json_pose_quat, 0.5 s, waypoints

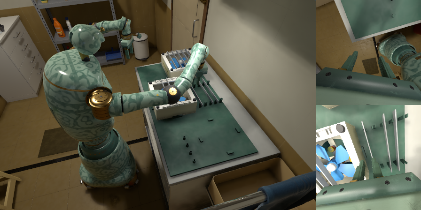R 655 -209 956, -1 1 -100, 95 -31 -1, 20. L 430 249 994, 0 0 -100, -69 -72 0, 60. Base. Camera 75 -841 1659, 31 61 -73, 87 -49 -4
{"right": {"position": [0.655, -0.209, 0.956], "rotation": [0.007, -0.808, -0.589, 0.004], "gripper": 0.020}, "left": {"position": [0.430, 0.249, 0.994], "rotation": [0.000, -0.928, 0.374, -0.001], "gripper": 0.060}, "base": [0.000, 0.000, 0.000]}

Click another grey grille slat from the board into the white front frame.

{"right": {"position": [0.664, -0.216, 0.877], "rotation": [0.000, -0.792, -0.610, 0.003]}, "left": {"position": [0.429, 0.249, 0.994]}}
